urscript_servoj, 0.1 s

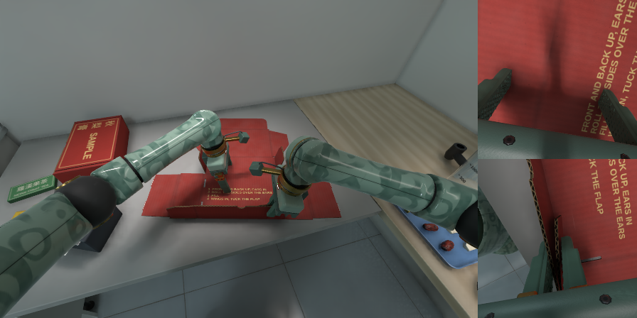R joints 61 35 -73 112 96 -100 12, 411 -86 55, 1 24 -97, 100 -1 1, 11. L joints 63 9 -61 62 91 -99 -17, 554 35 17, 0 -23 -97, -100 2 0, 100. Torso joints 333. Base. Head 0 48. Camera 145 0 548, 67 0 -74, 0 -100 0
servoj([1.0697, 0.6130, -1.2665, 1.9521, 1.6750, -1.7376, 0.2058]) # right
rq_move(229) # right
servoj([1.1034, 0.1595, -1.0676, 1.0811, 1.5840, -1.7317, -0.3046]) # left
rq_move(24) # left
set_torso([0.333])
set_base([0.000, 0.000, 0.0000])
set_head([-0.0006, 0.8368])

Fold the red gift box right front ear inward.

servoj([1.0735, 0.6044, -1.2643, 1.9343, 1.6827, -1.7358, 0.1929]) # right
rq_move(233) # right
servoj([1.0962, 0.1514, -1.0675, 1.0596, 1.5744, -1.7138, -0.3196]) # left
rq_move(23) # left
